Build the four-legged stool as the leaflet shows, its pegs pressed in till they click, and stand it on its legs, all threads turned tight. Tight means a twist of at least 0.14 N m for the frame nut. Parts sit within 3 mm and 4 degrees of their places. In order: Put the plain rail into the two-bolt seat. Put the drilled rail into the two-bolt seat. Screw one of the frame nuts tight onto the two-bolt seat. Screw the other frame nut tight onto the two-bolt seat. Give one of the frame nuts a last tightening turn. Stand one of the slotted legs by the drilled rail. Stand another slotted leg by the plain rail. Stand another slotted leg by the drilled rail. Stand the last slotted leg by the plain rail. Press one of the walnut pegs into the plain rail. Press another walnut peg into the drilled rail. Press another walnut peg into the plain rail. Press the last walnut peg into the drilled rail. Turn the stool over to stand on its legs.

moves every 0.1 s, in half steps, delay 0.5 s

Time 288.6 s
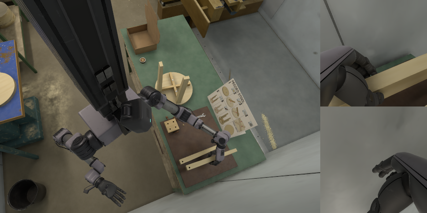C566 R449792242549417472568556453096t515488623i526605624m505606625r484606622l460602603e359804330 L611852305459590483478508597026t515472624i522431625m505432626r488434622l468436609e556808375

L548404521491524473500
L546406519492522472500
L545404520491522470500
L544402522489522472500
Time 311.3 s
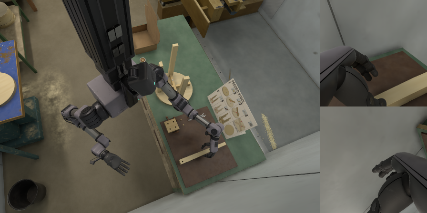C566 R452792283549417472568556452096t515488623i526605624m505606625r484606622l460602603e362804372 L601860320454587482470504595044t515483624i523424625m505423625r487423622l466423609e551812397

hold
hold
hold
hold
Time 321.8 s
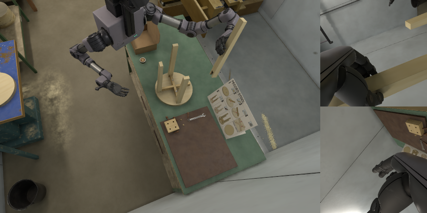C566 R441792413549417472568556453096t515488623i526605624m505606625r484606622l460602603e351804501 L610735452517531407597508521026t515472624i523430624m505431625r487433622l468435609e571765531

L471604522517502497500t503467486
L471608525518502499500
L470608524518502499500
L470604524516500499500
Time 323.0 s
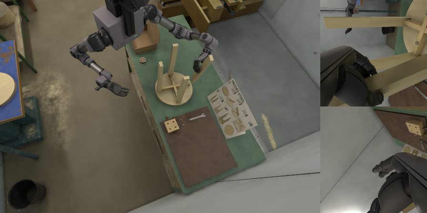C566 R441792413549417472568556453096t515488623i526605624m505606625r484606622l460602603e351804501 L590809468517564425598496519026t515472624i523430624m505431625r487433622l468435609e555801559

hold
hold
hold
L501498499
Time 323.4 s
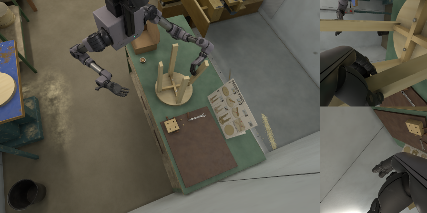C566 R441792413549417472568556453096t515488623i526605624m505606625r484606622l460602603e351804501 L588821470518566427598495520026t515472624i523430624m505431625r487433622l468435609e549806562

L500498497
hold
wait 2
L500508494501502499500
L499518490
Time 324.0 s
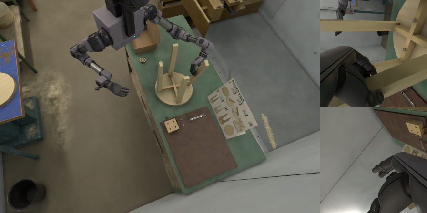C566 R441792413549417472568556453096t515488623i526605624m505606625r484606622l460602603e351804501 L588820470518566427598495520026t515472624i523430624m505431625r487433622l468435609e549806562

L497520494501500499500
L499514501501500499500
L498506507
L498502513
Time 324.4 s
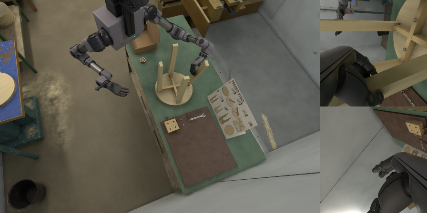C566 R441792414549417472568556453096t515488623i526605624m505606625r484606622l460602603e351804501 L588821470518566427598495520026t515472624i523430624m505431625r487433622l468435609e549806562

L495500524493500498500
L492498530485500496500
L491500537479500495500
L491502537479500495500
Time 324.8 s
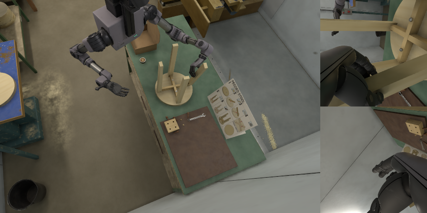C566 R441792413549417472568556453096t515488623i526605624m505606625r484606622l460602603e351804501 L588825469518567428598494519026t515472624i523430624m505431625r487433622l468435609e548808559

L492502532482500495500
L495506527483500497500
L498508516489502497500
L498508507
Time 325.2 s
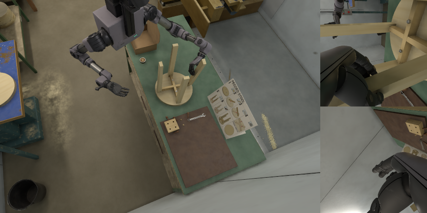C566 R441792413549417472568556453096t515488623i526605624m505606625r484606622l460602603e351804501 L587825474520561423598493519026t515472624i523430624m505431625r487433622l468435609e547806568

hold
hold
hold
L500500500
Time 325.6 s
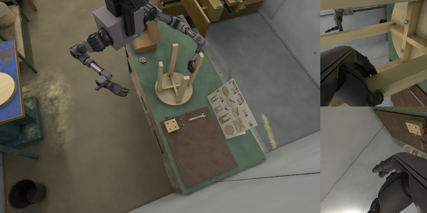C566 R441792414549417472568556453096t515488623i526605624m505606625r484606622l460602603e351804501 L585826480521550416598493521026t515472624i523430624m505431625r487433622l468435609e547799584

L499512499
L499522499499498501500
L496524499
L496522499
L496518499
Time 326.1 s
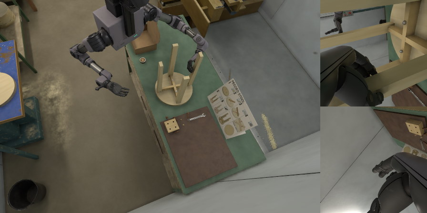C566 R441792413549417472568556453096t515488623i526605624m505606625r484606622l460602603e351804501 L585826481521549415598492520026t515472624i523430624m505431625r487433622l468435609e546799585

L497512500
L499510501
L500510500
hold
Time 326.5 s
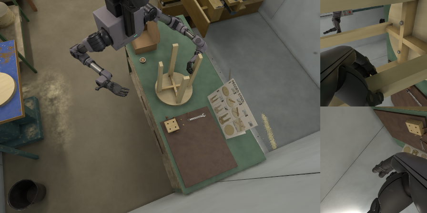C566 R441792413549417472568556453096t515488623i526605624m505606625r484606622l460602603e351804501 L584831480522548415598493521026t515472624i523430624m505431625r487433622l468435609e545801584

hold
hold
L500504500t502483495i500508498m500506498r500503499
Lt501500500i500501500m500501500r500501500
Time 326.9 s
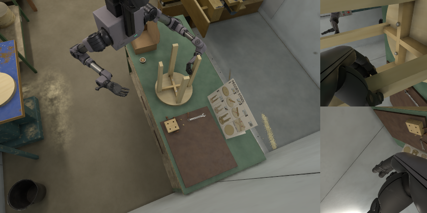C566 R441792413549417472568556453096t515488623i526605624m505606625r484606622l460602603e351804501 L584834480522548415598493521026t515472624i523430624m505431625r487433622l468435609e543803583

Lt500501500i500499500m500499500r500499500l500499500
hold
Lt500499500i500499500m500499500r500498500l500498500
Lt500500499i500499500m500498500r500498500l500498500
Lt500504499i501495500m500495500r500495500l499495500
Lt501510500i501492501m500493500r499492500l498490500
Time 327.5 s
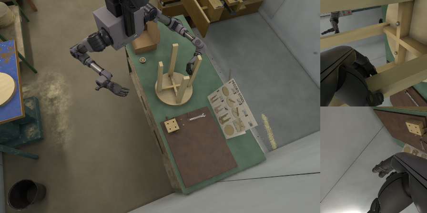C566 R442792413549417472568556453096t515488623i526605624m505606625r484606622l460602603e351804501 L584834480522548415598493521027t515473624i523430624m505431625r487433622l468435609e543803583

Lm500495500
Lt501505501m500498500
L497496514t500500501i500499500
L491492537i500501500
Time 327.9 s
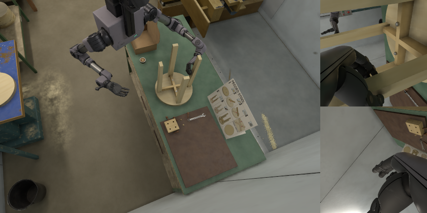C566 R442792413549417472568556453096t515488623i526605624m505606625r484606622l460602603e351804501 L584835480522548415598493521032t514475624i523428625m505429625r487431622l468433609e543804583

L486488552t500499500i500502500
L486486555i500503500
L489488541500500500500
L495494518
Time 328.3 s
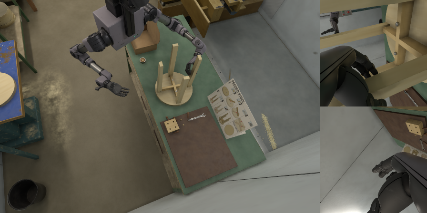C566 R441792413549417472568556453096t515488623i526605624m505606625r484606622l460602603e351804501 L584834480522548415598493521047t515484624i523420625m505423625r487423622l466423609e543804583

Li500501500
L500500500
hold
hold
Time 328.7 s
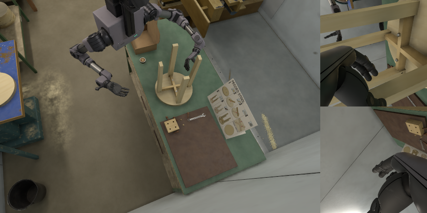C566 R442792414549417472568556453096t515488623i526605624m505606625r484606622l460602603e351804501 L581832491522549415597493521045t515483624i523423625m505423625r487423622l466423609e545791596

hold
hold
Lt500503501i501496501m500505498r500501500
Lt500512502i501486502m500520487r501514494l501506499
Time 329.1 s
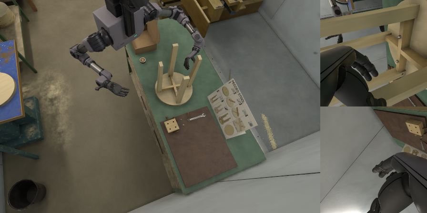C566 R441792413549417472568556453096t515488623i526605624m505606625r484606622l460602603e351804501 L581831492522549415597493521044t515483624i523424625m505423625r487423622l466423609e546787599

Lt500522500i502481501m500528471r502533475l505524491
Lt500524498i502477498m500526458r502534456l508539470
Lt500518497m500513465r501519458l506531455
Lm500505483r500506473l502513461
Lm500501493r500500487l500500480
Lm500500496
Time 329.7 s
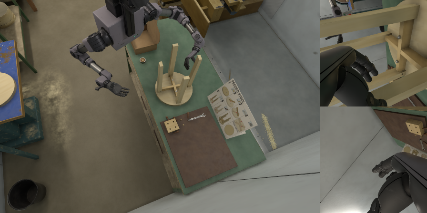C566 R441792413549417472568556453096t515488623i526605624m505606625r484606622l460602603e351804501 L581831492522549415597493521047t515487625i524418627m505431621r487427621l466425609e547787599

L506496503501498501500t500499500i500502500r500499496l500500499
L535474513503494503500t500495501i499505501
L568448524506490503500t500492501i499508501r500500499
L584436530507486504500t500490501i499509500
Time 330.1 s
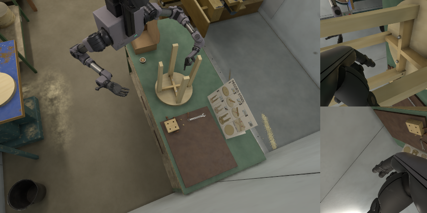C566 R441792413549417472568556453096t515488623i526605624m505606625r484606622l460602603e351804501 L581831492522549415598493521070t515511623i526396625m505457578r489460573l473464566e547787599

L580436531507484507500t500490500i499510500
L577434534506484506500t500490500i499510500
L576436535506484503500t500489500i499510500
L576436538506482503500t500494500i500505500
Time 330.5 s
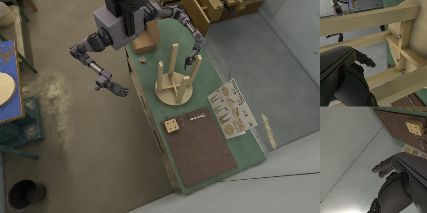C566 R441792413549417472568556453096t515488623i526605624m505606625r484606622l460602603e351804501 L584829493523550416597494523068t515510623i526398625m505457574r489460566l473463560e548784599

L573436541503482503500t500494500i500504500
L571434542503480503500i500504500l500500499
L571432545501478501500t501486499i499514498m500500498r500500498l500500498
L567434543501478501500t500499500i500501500m500499500r500500501l500500499
